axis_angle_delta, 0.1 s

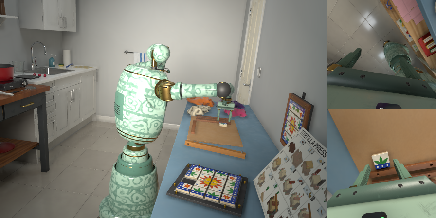R 552 -227 54, -1 0 -100, -83 57 0, 66. L 320 340 166, 0 0 -100, 0 -100 0, 110. Base. Camera -612 -1573 569, 44 86 -26, 90 -44 7

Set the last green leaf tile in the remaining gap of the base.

right position: 0.1 0.1 0.0; rotation: 0.26 -0.88 0.40 0.3
left position: 0.0 0.0 0.0
base: 0.0 0.0 0.0
